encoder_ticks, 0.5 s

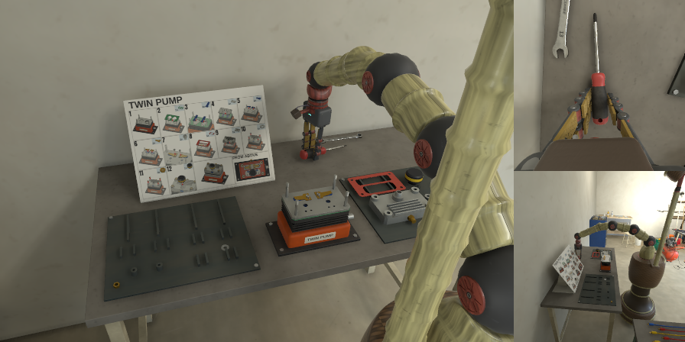R joints -3 58 14 44 1 63 72, 842 50 826, 0 1 -100, -93 -35 0, 31. Torso joints 175. Base. Camera -275 417 1582, 80 -12 -59, -15 -99 0
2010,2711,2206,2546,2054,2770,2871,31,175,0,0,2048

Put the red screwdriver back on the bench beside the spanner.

2010,2712,2205,2545,2053,2772,2871,50,175,0,0,2048
